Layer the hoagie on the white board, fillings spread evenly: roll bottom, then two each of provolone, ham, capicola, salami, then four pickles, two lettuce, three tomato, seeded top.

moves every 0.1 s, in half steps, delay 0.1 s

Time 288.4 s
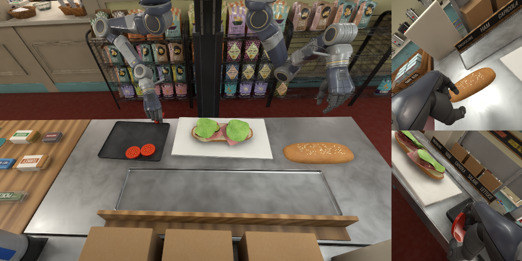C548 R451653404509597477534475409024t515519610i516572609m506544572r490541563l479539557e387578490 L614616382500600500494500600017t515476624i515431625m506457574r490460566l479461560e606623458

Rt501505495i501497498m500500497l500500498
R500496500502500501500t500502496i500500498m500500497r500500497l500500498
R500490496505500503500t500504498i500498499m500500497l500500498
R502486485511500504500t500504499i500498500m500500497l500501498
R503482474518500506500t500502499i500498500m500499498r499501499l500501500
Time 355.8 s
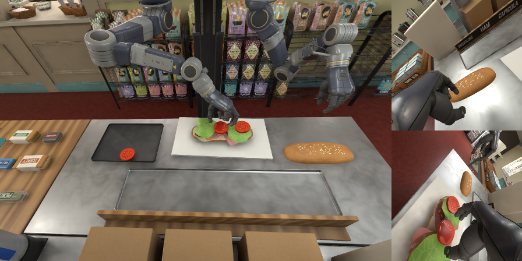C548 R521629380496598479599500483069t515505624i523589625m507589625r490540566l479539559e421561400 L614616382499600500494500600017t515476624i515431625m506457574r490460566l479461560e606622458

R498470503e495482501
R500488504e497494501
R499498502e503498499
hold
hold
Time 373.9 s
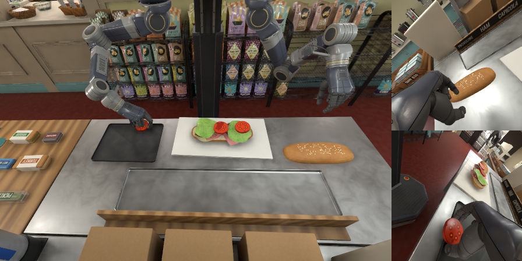C548 R431651396501600500600499492055t515510625i524580626m506580625r490540564l479539558e384578465 L614616382500600500494500600017t515476624i515431625m506457574r490460566l479461560e606622458

Ri500496499r500500497
Rr500500497l500500498
Rt500507500m500496500r500500497l500500498
Rt500505500i500497500r500501498
Rt500503500l500501499
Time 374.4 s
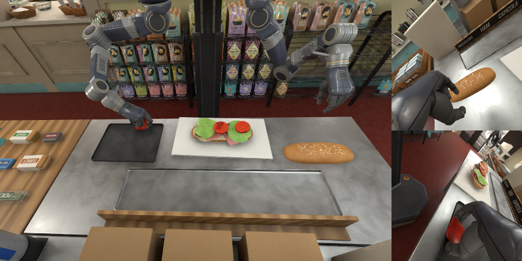C548 R431651396502600501600499492049t515513624i524577625m506578625r491540559l479540554e384578465 L614616382500600500494500600017t515476624i515431625m506457574r490460566l479461560e606622458

Rr499502501l500500501
Rt500502500i500499500r499501502l500500502
Rm500498500r500500503l500499503
Rr500499503
Rt500501500l500499502
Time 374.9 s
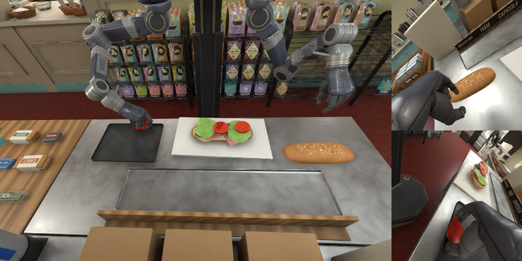C548 R431651396502600501600498492049t515513624i524576625m506577625r490541561l479540555e384578465 L614616382500600500494500600017t515476624i515431625m506457574r490460566l479461560e606622458

R501496503r500500502
R501490503r500500502l501500502
R500482500
R499478497
R500474493
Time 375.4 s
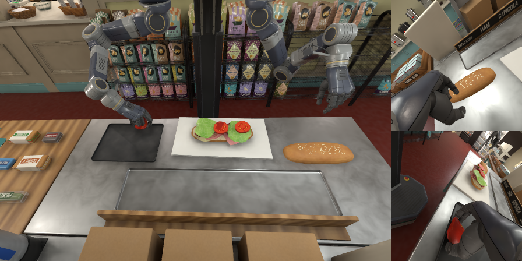C548 R431648396502600501600498492050t515512624i524576625m506577626r490540564l479539558e383577465 L614616382500600500494500600017t515476624i515431625m506457574r490460566l479461560e606622458

R500470488
R501470482r500500501
R500470479e498482480
R500480484
hold
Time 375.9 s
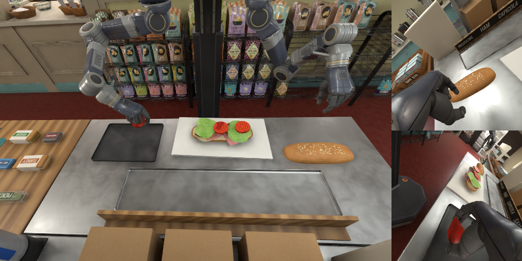C548 R431641392502600501600498492050t515512624i524576625m506577626r490540565l479539558e383574462 L614616382500600500494500600017t515476624i515431625m506457574r490460566l479461560e606622458

hold
hold
R501482503497506501500
R503462502496512502500
R513444501495518504500e494464522
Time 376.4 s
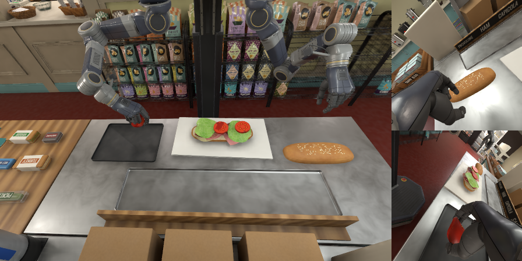C548 R431638391501600499599499489050t515512624i524576625m506577626r490540565l479539558e382571463 L613616382500600500494500600017t515476624i515431625m506457574r490460566l479461560e606622458

R528438500495522504500e495458516
R559452495494522503500e497466501
R588474491494522503500e500472477
R602490487494524503500e503466451
R605498487494524503500e510456430
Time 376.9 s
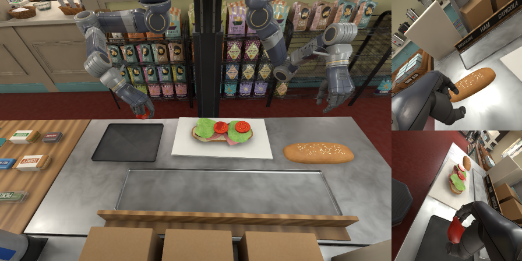C548 R443627389497600495596501471050t515512624i524576625m506577626r490540565l479539558e382563463 L614616382500600500494500600017t515476624i515431625m506457574r490460566l479461560e605622458

R606500488494524503500e518446413 Le504502498
R608498489494524503500e529442397
R605498489495522501500e536470394
R604500491495520501500e543518393
R604500488494522503500e551546391
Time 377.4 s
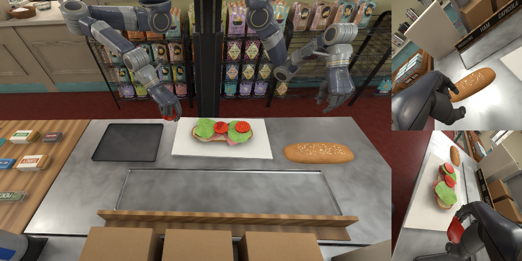C548 R472626385492599491587503451050t515512624i524576625m506577626r490540565l479539558e388551438 L614616382500600500494500600017t515476624i515431625m506457574r490460566l479461560e606622458

R603500486492526502500e566552390
R598512487492526502500e583554396 Le504502498
R587526490492524502500e589556410
R561538494494524503500
R533546498494524503500
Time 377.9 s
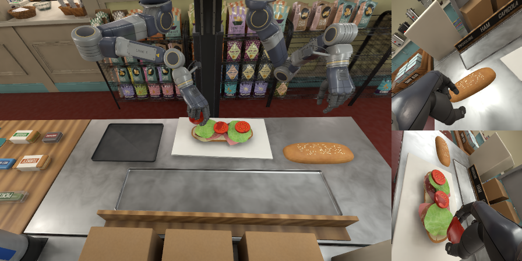C548 R500631382486598487573501432050t515512624i524576625m506577626r490540565l479539558e412568407 L614616382499600500494500600017t515476624i515431625m506457574r490460566l479461560e606622458

R512538500495514501500
R502522501
R498510503
hold
hold
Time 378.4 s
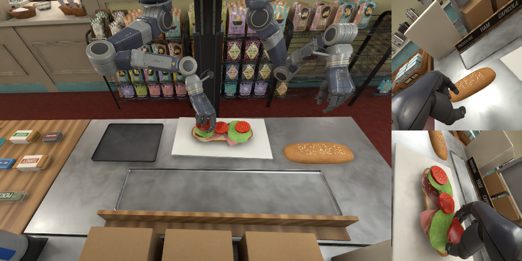C548 R503638381484598486567500426050t515512624i524576625m506577626r490540565l479539558e416573405 L614616382499600500494500600017t515476624i515431625m506457574r490460566l479461560e606622458

hold
hold
R497498501
hold
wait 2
Rt500501500i500501500m500499499
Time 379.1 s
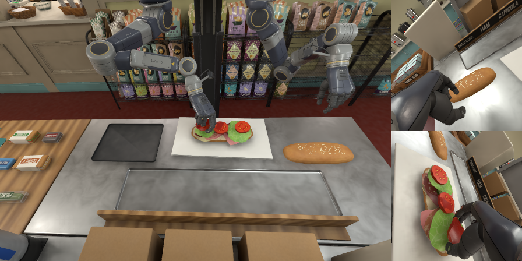C548 R503638381484598486567500426050t515512624i524576625m506577626r490540565l479539558e416573405 L614616382499600500494500600017t515476624i515431625m506457574r490460566l479461560e606622458

R499500502t500498500i500505501m500504500l500500501
Rt500494500i500511500m500510500r500500501
Rt500494500i500511500m500510500
Rt500495500i500508500m500508500
Rm500504500
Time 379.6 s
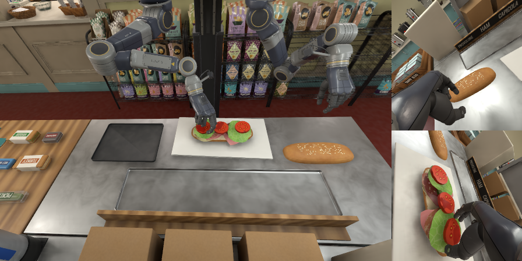C548 R503638381484598486567500426066t515506624i524587625m506587625r490540566l479539559e416573405 L614616382499600500494500600017t515476624i515431625m506457574r490460566l479461560e606622458

R499496502i500501500m500501500
R499492502
R498486503
R498478503
R499468502e499478497
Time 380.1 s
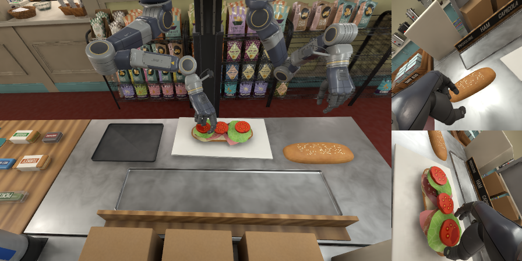C548 R503636381484598486567500426071t515504624i524589625m507590625r490540566l479539559e415573405 L614616382499600500494500600017t515476624i515431625m506457574r490460566l479461560e606622458

R499460502e499472497
R499454502e499468497
R499452502e497466498
R499468502e498478499
hold
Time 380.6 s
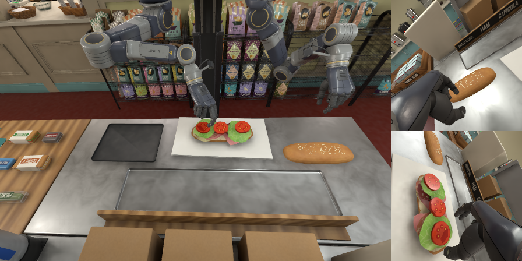C548 R503626381484598486567500426071t515504624i524589625m507589625r490540566l479539559e415565404 L614616382499600500494500600017t515476624i515431625m506457574r490460566l479461560e605622458

hold
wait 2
Li500499500
Lt500506502i500490501m500499505r500500501
Lt498526501i500472498m499488524r499501512l500501505
Lt499542495i501455490m497454540r497477541l499493529
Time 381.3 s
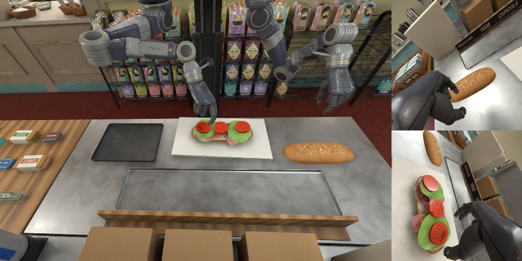C548 R503624381484598486567500426071t515504624i524589625m507589625r490540566l479539559e415564404 L614616382499600500494500600032t514484626i515419626m506455582r490460569l479462561e606622458

Lt500550483i504453483m498423530r495436546l495459545
Lt501535483i503471486m499425508r498411523l489422525
Lt500519487i504484490l490422495
Lt501506494l496453479
Lt501503497r501491494l502488490
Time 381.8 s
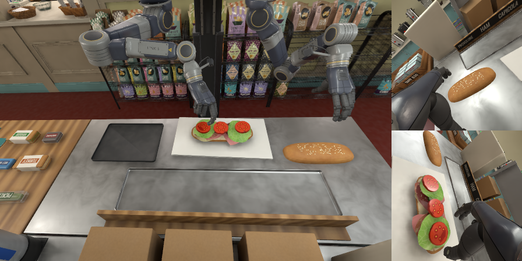C548 R503624381484598486567500426071t515504624i524589625m507589625r490540566l479539559e415564404 L614616382499600500494500600096t514534609i520373609m504371609r487374608l468383593e606622458

R496494502500502500500 Lt501498502i501504504m500504504r500504504l504505505
R485476503501508498500 Lt500489509i501512510m500512510r500512510l503511510
R467460504500512496500 Lt500488509i500513510m500512510l501510509
R437462505500518496500 Lt500489507i500512508m500512509r500511508l500505504
R408474507501522494500e425486570 Lt500493504m500505504r500506504l500502502
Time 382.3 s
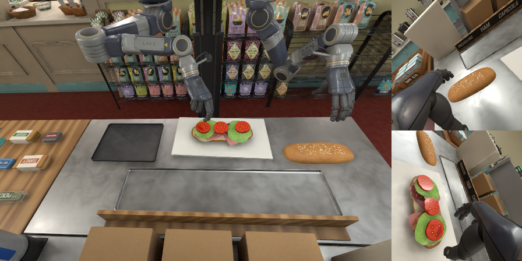C548 R496618382485598488560499420071t515504624i524589625m507589625r490540566l479539559e408562409 L614616382499600500494500600096t515524616i521384618m504382619r487382616l472389597e606622458

R394486508501524494500e414494589 Lm500505503r500504502
R389494508503524495500e419498604 Lt500497502
R389500508503524495500e428498613 Lt501500500i500504502m500504501
R389500508501524494500e437502625 Lt500506496i500501500m500501500
R388500509501524494500e454500628 Lt500499500i500501501
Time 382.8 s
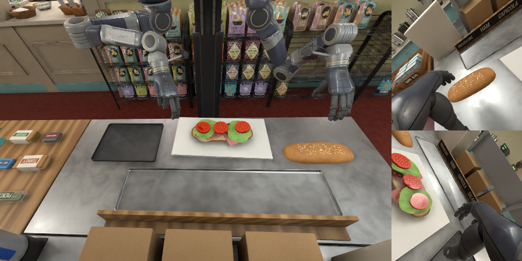C548 R469616383488599492543498410071t515504624i524589625m507589625r490540566l479539559e390561432 L614616382499600500494500600096t515520619i521389621m504388622r487387618l472389598e605622458

R388500509503524495500e466496626 L499498497i500498500m500499500
R388500509503524495500e482494619 L498504480t500496502i500499500
R389498508501524494500e490494617 L497510457500502500500
R389498508501524494500 L496514435
R389500508503524495500 L494520423500504500500
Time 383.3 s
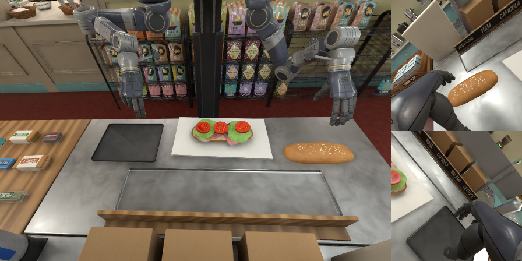C548 R436616386494600496519498402071t515504624i524589625m507589625r490540566l479539559e382560472 L613618373499600500495500600096t515519619i521388621m504387622r487387618l472390598e607620454

R389500508503524495500e511496578 L493536424
R389498508501524494500e512494563 L494554434498504499500e492504477
R396498509500524496500e513498549 L495564456
R403498508502524497500e509500537 L498564476498502499500
R420500507503520495500e506504522 L501558491498502499500
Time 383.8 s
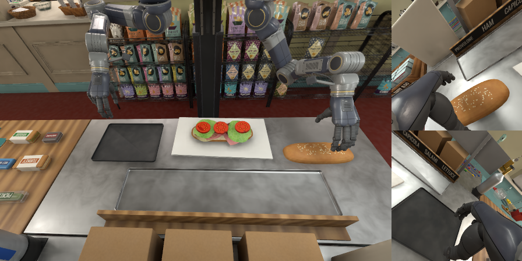C548 R409616387498600499498499400071t515504624i524589625m507589625r490540566l479539559e385559487 L612631358499600501498499600096t515519619i521388621m504387622r487387618l472390598e606620448

R441500505502516497500e503504515 L501542498
R468500503e501502505 L499522502498502499500
R490498501e499498502
R501498503e499500502
Re500496500
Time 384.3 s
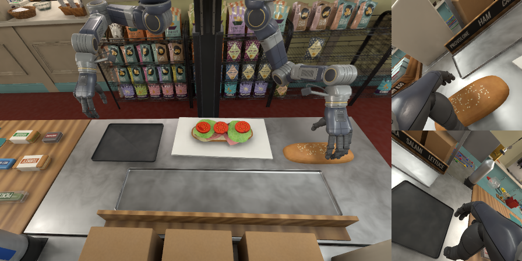C548 R399616388500600500489500401071t515504624i524589625m507589625r490540566l479539559e386560491 L611638357500600500499500600096t515519619i521388621m504387622r487387618l472390598e602623451

hold
L502498501
hold
hold
R502500501 L502500501
L503500502
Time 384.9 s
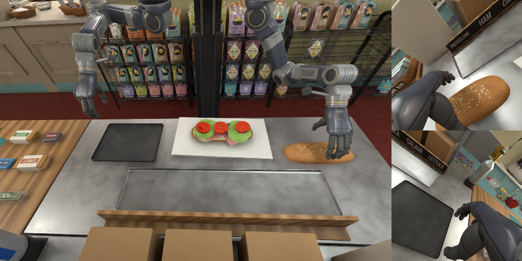C548 R399616388500600500489500401071t515504624i524589625m507589625r490540566l479539559e386560491 L612638357500600500499500600096t515519619i521388621m504387622r487387618l472390598e602623451

hold
hold
hold
L506518501500502500500
L509536501
L506546501500504500500
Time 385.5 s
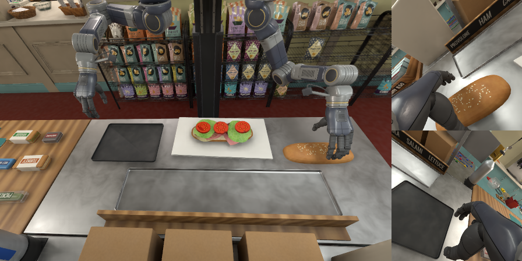C548 R399616388500600500489500401071t515504624i524589625m507589625r490540566l479539559e386560490 L613640357500600500500500600096t515519619i521388621m504387622r487387618l472390598e602624451

L503550502500506500500
L502538501
L500522500500502500500
L499510502
hold
